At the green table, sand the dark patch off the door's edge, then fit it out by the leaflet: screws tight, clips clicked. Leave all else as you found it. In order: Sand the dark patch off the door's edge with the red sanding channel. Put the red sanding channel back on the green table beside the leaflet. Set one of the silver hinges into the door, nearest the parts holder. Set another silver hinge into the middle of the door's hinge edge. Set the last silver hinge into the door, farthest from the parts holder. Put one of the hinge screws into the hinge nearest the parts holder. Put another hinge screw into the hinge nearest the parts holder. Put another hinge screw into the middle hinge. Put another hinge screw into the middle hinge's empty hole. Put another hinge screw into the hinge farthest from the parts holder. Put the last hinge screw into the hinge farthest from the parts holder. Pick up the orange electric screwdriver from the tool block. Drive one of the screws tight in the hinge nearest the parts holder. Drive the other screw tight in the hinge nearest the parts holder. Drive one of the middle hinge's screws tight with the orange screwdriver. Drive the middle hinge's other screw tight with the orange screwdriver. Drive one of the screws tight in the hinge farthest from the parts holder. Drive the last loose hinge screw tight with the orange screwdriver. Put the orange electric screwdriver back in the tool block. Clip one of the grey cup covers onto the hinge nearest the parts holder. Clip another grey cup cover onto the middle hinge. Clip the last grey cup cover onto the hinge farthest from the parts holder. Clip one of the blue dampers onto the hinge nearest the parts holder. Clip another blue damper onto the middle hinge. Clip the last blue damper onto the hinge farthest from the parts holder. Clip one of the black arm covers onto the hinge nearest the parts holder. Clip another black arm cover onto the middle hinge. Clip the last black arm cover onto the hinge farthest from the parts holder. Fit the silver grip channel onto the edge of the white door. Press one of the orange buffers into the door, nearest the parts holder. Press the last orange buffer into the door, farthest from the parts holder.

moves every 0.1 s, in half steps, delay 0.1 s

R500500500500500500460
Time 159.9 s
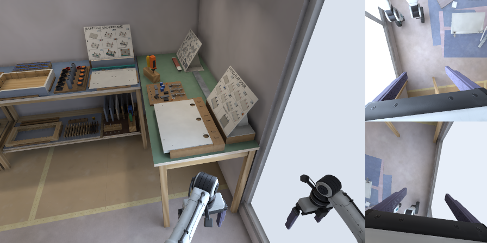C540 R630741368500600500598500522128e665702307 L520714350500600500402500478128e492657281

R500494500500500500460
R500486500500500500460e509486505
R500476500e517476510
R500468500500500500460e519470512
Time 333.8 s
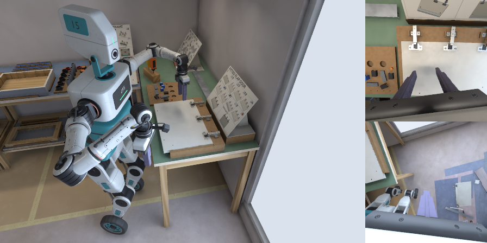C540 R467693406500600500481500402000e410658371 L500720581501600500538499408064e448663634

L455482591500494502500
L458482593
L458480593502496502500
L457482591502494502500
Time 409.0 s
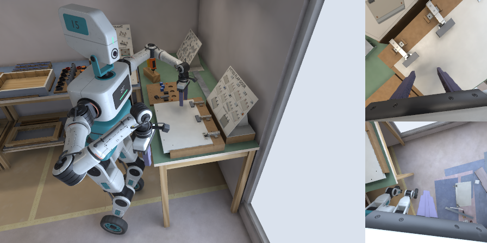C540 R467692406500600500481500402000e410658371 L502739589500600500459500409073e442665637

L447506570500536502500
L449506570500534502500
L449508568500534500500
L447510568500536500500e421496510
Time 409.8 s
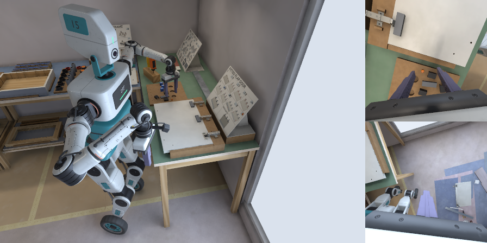C540 R467692406500600500481500402000e410658371 L479743620500600500417500444073e406663642

L456518559502530500500
L465524548502524500500
L477528531500516502500
L491528513
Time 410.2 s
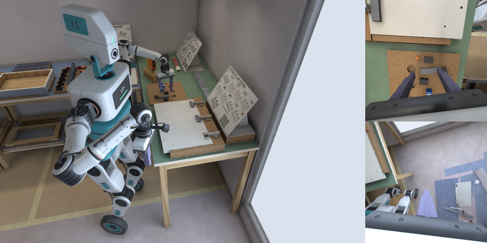C540 R467692406500600500481500402000e410658371 L470747632500600500407500462073e397661640

L498518502
L500506500
hold
hold
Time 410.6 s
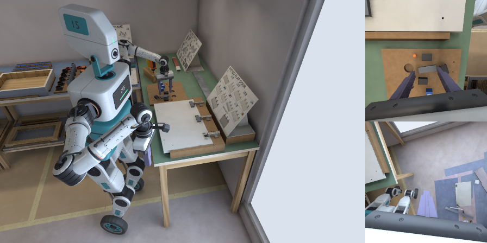C540 R467692406500600500481500402000e410658371 L469750633500600500407500464073e398661641

L500508500
L500516500
L500520500500498500500
L500520500e504508502
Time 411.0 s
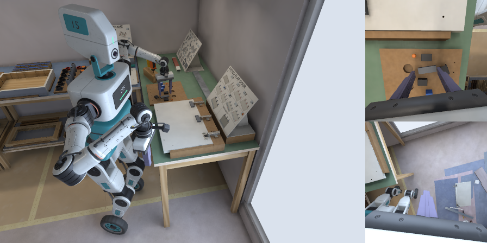C540 R467692406500600500481500402000e410658371 L469753633499600500407499463073e399661641

L500516498
L500512498
L498508498
L496502498
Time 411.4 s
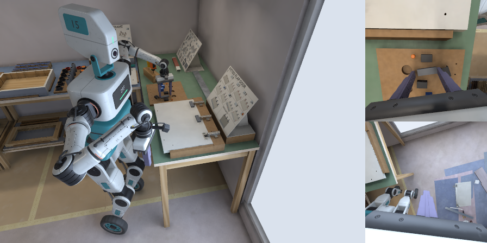C540 R467693406500600500481500402000e410658371 L469756633500600500407500463073e400662641

L496502498
hold
L498504500
L498506500
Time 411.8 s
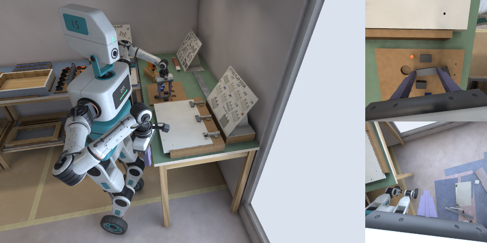C540 R467693406500600500481500402000e410658371 L468757632500600500407500463073e399662641

L500508500
L500510500
L500508500
L500504500
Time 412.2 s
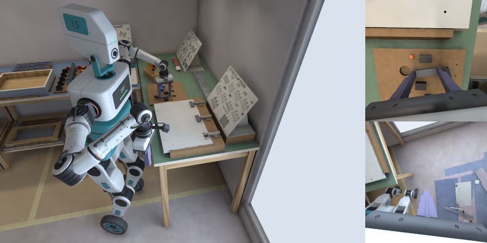C540 R467693406500600500481500402000e410658371 L468758632500600500407500463073e400662641

L500502500
hold
L500500500500500500460
L500500500500500500460
L500500500500500500460
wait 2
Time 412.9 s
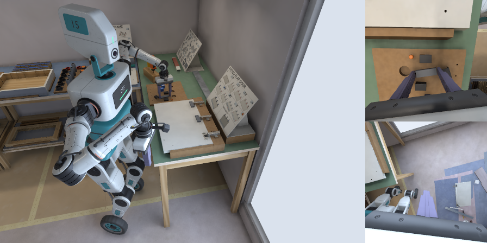C540 R467692406500600500481500402000e410658371 L468759632500600500407500463068e400662641

L500500500500500500490
L500500500500500500490
L500500500500500500490
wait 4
L500480500
L502458496
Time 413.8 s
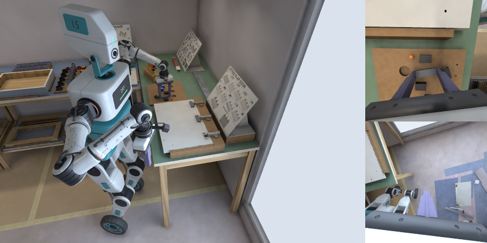C540 R467693406500600500481500402000e410658371 L469757632500600500407500463067e399661641

L508446481500494500500
L520444462500486500500e506506501
L536462438500480500500e539510506
L548482420500474500500e566512511
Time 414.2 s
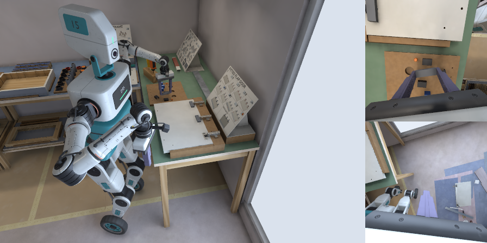C540 R467692406500600500481500402000e410658371 L474746622500600500412500452067e402662641

L553490414500472500500
L553490412500470500500
L551492412500470500500
L551492412498470498500
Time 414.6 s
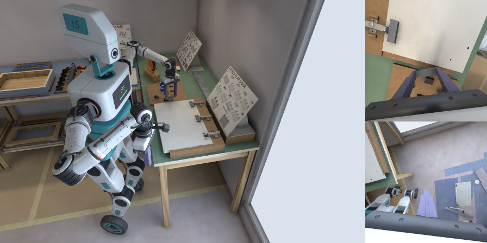C540 R467693406500600500481500402000e410658371 L485744604500600501424500436067e421664642

L551492412498470498500
L551492412500470500500
L551492412500470500500
L551492412500472498500
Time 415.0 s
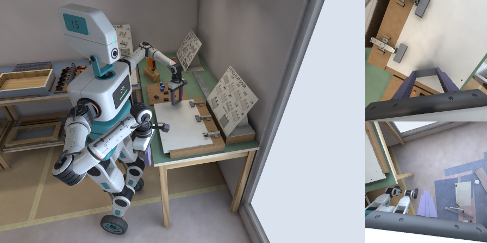C540 R467693406500600500481500402000e410658371 L496742585499600501440500420067e443665637

L551492412498472498500
L551494412498470498500
L551496412500470498500e584496443
L551496412500470500500
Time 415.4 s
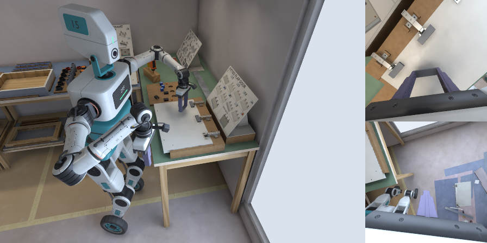C540 R467693406500600500481500402000e410658371 L507741565500600500460500408067e463665625

L553494412500470500500
L553496412500472498500
L551498412500472498500
L551500412498470498500
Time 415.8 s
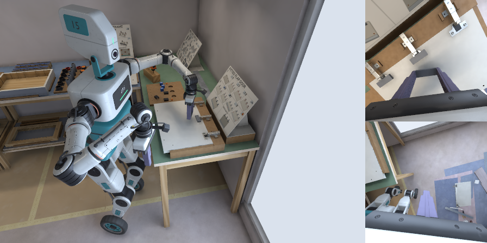C540 R467692406500600500481500402000e410658371 L519740545499600501481501402067e479666607

L551500412498470498500
L551500412500472498500
L551498412500472498500
L551498414500472498500
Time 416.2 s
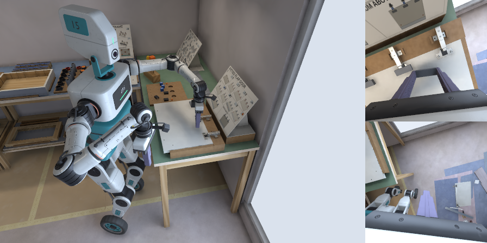C540 R467692406500600500481500402000e410658371 L530740525499600500504500400067e488667587

L546502423500474498500
L539506435500478496500
L526514459500486496500
L514522482500494498500
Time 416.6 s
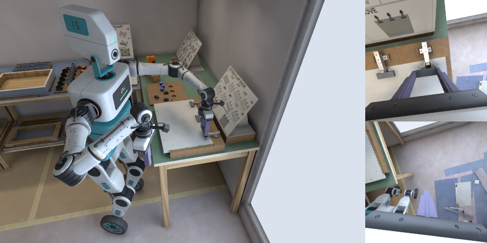C540 R467693406500600500481500402000e410658371 L538741511500600501521501402067e491668569

L506516495
hold
L500500502
hold
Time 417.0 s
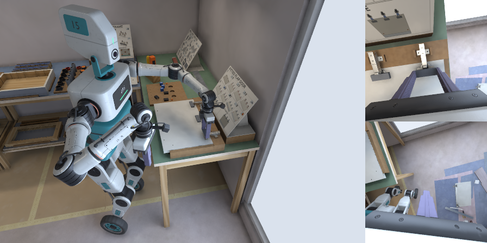C540 R467692406500600500481500402000e410658371 L539743510500600500521500402067e491669568

L500502500
L500508502
L500514502
L500518502
L500518500
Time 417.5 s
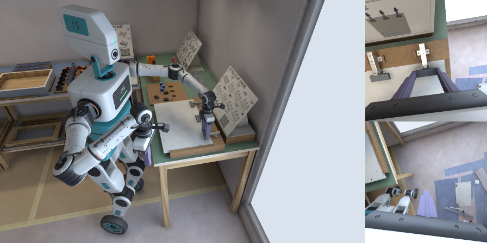C540 R467693406500600500481500402000e410658371 L539746510500600500521500402067e491671568

L500518500
L500518500
L500520500
L500526500500498500500
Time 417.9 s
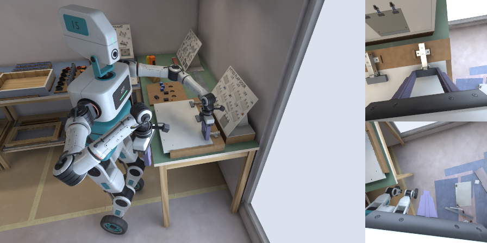C540 R467692406500600500481500402000e410658371 L539748510500600500521500402067e491672568

L500532500
L500538500
hold
hold
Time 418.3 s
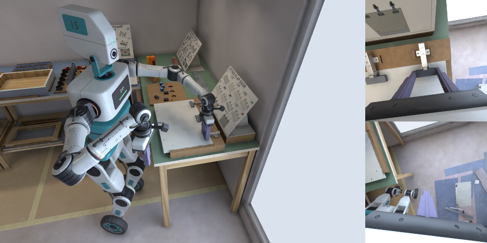C540 R466692407501600500481500402000e410658371 L539749510500600500522500402067e491672567

hold
L500520500
L500504500
L500500500
